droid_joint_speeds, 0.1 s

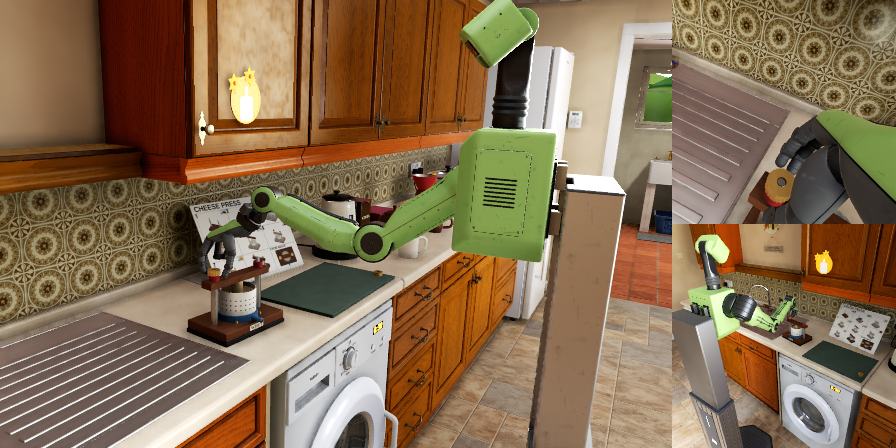R joints 47 -11 64 -72 16, 715 -7 177, 2 30 -95, 100 -8 0, 44, tips 15 17 125, 24 76 125, 7 76 126, -10 40 66. Torso joints 922. Base. Camera -39 1105 605, 36 -91 -22, -93 -37 4

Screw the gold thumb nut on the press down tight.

[0.15, -0.02, -0.23, -0.06, -0.56, 0.55, 0.000, 0.000, 0.000, 0.000, 0.000, 0.000, 0.000, 0.000, 0.000, 0.000, 0.000, 0.000, 0.000, 0.000, 0.000, 0.00]
